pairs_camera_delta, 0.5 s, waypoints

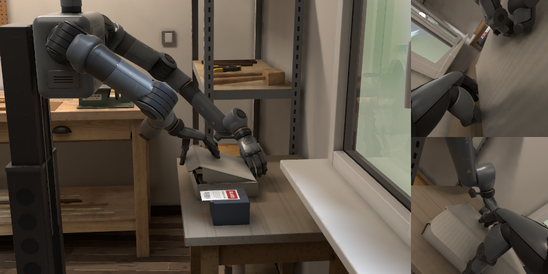R -23 73 1942, 19 93 31, 95 -26 19, 96, tips 17 -17 120, 29 106 123, 6 107 125, -18 107 121. L 176 131 1970, 29 95 15, -22 -9 97, 28, tips 16 -24 124, 25 -68 125, 6 -69 125, -15 -69 121. Base. Camera 699, 0 -96 -27

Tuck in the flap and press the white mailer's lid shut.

R: position x=+5 y=-1 z=+0 rotation rx=+0.3 ry=+0.3 rz=-0.8 grip=-10 thumb thumb_x=+0 thumb_y=+13 thumb_z=+4 index index_x=+0 index_y=+1 index_z=+0 middle middle_x=+0 middle_y=-1 middle_z=+0 ring ring_x=+0 ring_y=+0 ring_z=+0 | L: position x=-1 y=+1 z=-1 rotation rx=+0.0 ry=-0.1 rz=+0.0 grip=-2 thumb thumb_x=+3 thumb_y=-2 thumb_z=+0 index index_x=+0 index_y=+0 index_z=-1 ring ring_x=+0 ring_y=+0 ring_z=+0 | base forward=+0 left=+0 turn_left=+0.0
